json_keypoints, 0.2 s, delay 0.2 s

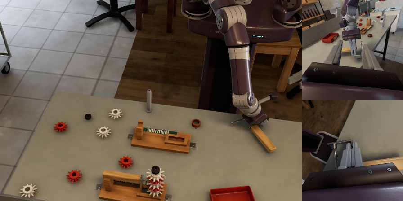R 432 120 900, -32 50 -81, 84 54 0, 3. L 333 224 1033, 60 -80 -10, -76 -53 -37, 50. Base. Camera 1476 -172 2001, -70 -10 -71, -15 99 1
{"right": {"points": [469.6, 60.3, 996.7, 421.7, 113.6, 899.7, 441.5, 126.2, 899.7]}, "left": {"points": [261.6, 319.1, 1044.9, 306.7, 205.2, 1020.1, 360.1, 242.2, 1046.3]}, "base": [0.0, 0.0, 0.000]}

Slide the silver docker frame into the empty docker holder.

{"right": {"points": [462.4, 46.4, 1032.1, 428.8, 99.4, 929.3, 447.6, 106.4, 928.7]}, "left": {"points": [273.9, 310.9, 1077.6, 308.3, 197.4, 1038.3, 359.6, 219.9, 1080.3]}}
